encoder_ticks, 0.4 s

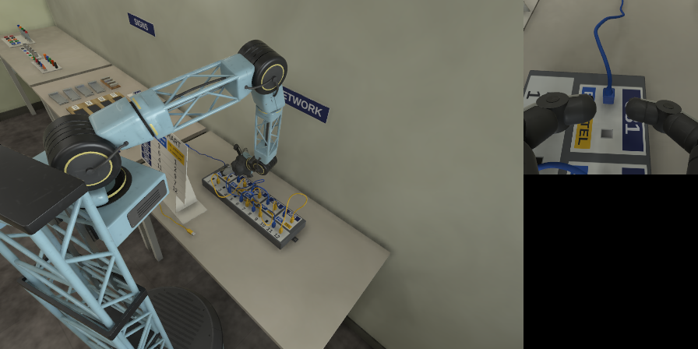R joints 31 74 8 100 72 47 -78, 670 -30 98, 25 76 -60, 95 -32 -1, 26, tips 0 -25 158, 30 124 157, 0 24 160, -30 125 157. Torso joints 771. Base. Camera -250 -558 1050, 68 26 -69, 41 -91 6
2402,2885,2143,3182,2865,2585,1159,26,0,-25,158,30,124,157,0,24,160,-30,125,157,771,0,0,2048

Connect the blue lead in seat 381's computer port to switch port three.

2403,2774,2118,3240,2819,2628,1185,27,0,-26,158,30,124,156,0,24,160,-30,125,157,772,0,0,2048
